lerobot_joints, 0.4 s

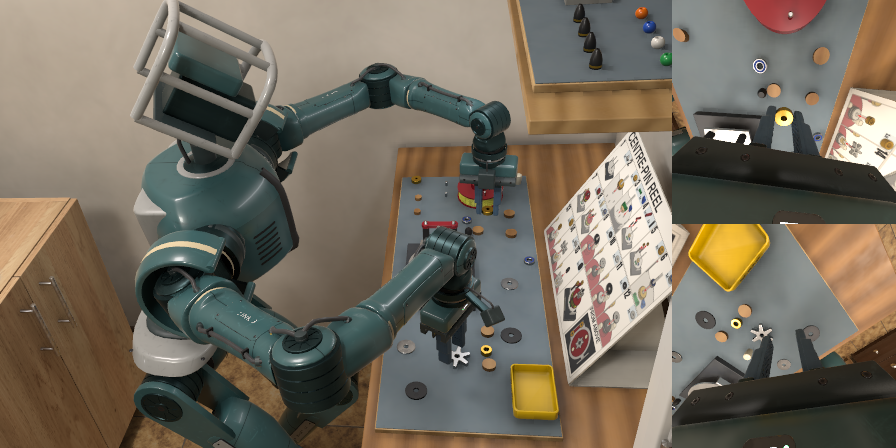R joints 108 43 -105 106 -78 84 -89, 445 -177 104, 0 0 -100, -51 -86 0, 33. L joints 93 43 -89 87 92 -92 125, 519 230 88, 0 -1 -100, 99 -15 0, 24. Torso joints 292. Base. Camera 452 -965 976, -17 78 -60, 99 13 -11
{"right_j1.pos": 108.2, "right_j2.pos": 43.1, "right_j3.pos": -104.9, "right_j4.pos": 105.7, "right_j5.pos": -78.0, "right_j6.pos": 84.2, "right_j7.pos": -89.4, "right_grip.pos": 30, "left_j1.pos": 93.2, "left_j2.pos": 43.0, "left_j3.pos": -89.5, "left_j4.pos": 87.1, "left_j5.pos": 92.4, "left_j6.pos": -92.4, "left_j7.pos": 125.4, "left_grip.pos": 21, "t1.pos": 292.1, "forward.pos": 0.0, "left.pos": 0.0, "turn_left.pos": 0.0}

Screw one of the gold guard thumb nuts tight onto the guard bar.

{"right_j1.pos": 108.2, "right_j2.pos": 43.1, "right_j3.pos": -104.9, "right_j4.pos": 105.7, "right_j5.pos": -78.1, "right_j6.pos": 84.2, "right_j7.pos": -89.3, "right_grip.pos": 30, "left_j1.pos": 98.8, "left_j2.pos": 41.9, "left_j3.pos": -87.6, "left_j4.pos": 99.4, "left_j5.pos": 98.5, "left_j6.pos": -96.9, "left_j7.pos": 153.8, "left_grip.pos": 12, "t1.pos": 292.2, "forward.pos": -0.1, "left.pos": -0.2, "turn_left.pos": 0.0}
